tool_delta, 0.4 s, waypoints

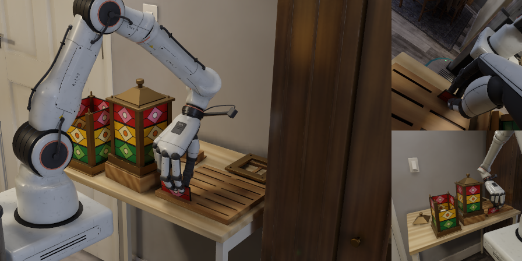R -28 785 1522, 3 100 3, -62 4 -78, 10, tips 21 51 177, 33 82 178, 9 82 178, -14 57 94, -31 55 84. Base. Camera 850, 1 38 93, 100 -1 0

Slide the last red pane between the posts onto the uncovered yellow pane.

R500500500500500500490t500507500i500493500m500494500r500500499l501499499 B500500500
